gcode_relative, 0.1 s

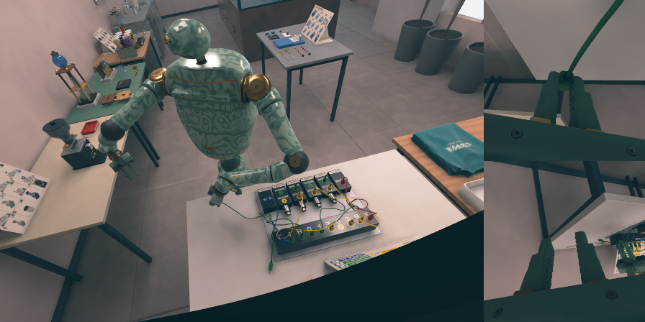R 347 -405 150, 28 71 -65, -93 37 1, 26. L 338 74 110, 9 -49 -87, 98 21 -1, 14. Base. Camera 760 521 985, -59 -34 -73, -37 92 -13

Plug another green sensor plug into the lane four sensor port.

T2 G91 G1 X-3.7 Y9.7 Z17.4 A3.7 B1.2 C4.7 S0.0
